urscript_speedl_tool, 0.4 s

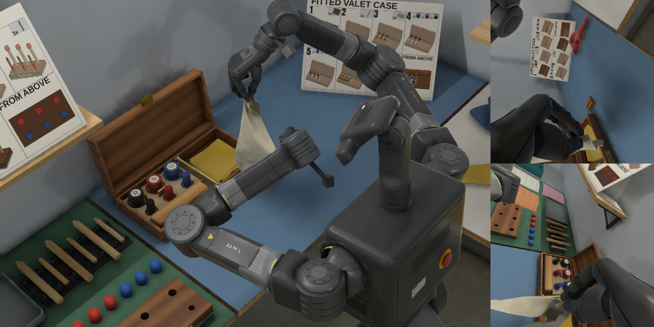R -50 1140 1435, 0 100 0, -96 0 -27, 0, tips 15 40 124, 24 47 124, 6 48 126, -10 43 56, -22 42 51. L 35 1274 1337, -52 79 31, -54 -3 -84, 0, tips 16 -36 125, 25 -49 125, 7 -49 127, -10 -43 56, -22 -42 51. Base. Camera 1496, -3 69 72, 100 5 0

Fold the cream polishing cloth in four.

speedl(in_tool([-0.015, -0.011, 0.031, 0.00, 0.00, -0.34]), a=5) # right
rq_move(255) # right
set_thumb([0.000, 0.000, 0.000]) # right
set_index([0.000, 0.000, 0.000]) # right
set_middle([0.000, 0.000, 0.000]) # right
set_ring([0.000, 0.000, 0.000]) # right
set_little([0.000, 0.000, 0.000]) # right
speedl(in_tool([0.021, -0.018, -0.068, 0.06, 0.26, 0.08]), a=5) # left
rq_move(255) # left
set_thumb([0.000, 0.000, 0.000]) # left
set_index([0.000, 0.000, 0.000]) # left
set_middle([0.000, 0.000, 0.000]) # left
set_ring([0.000, 0.000, 0.000]) # left
set_little([0.000, 0.000, 0.000]) # left
set_base([0.000, 0.000, 0.000])
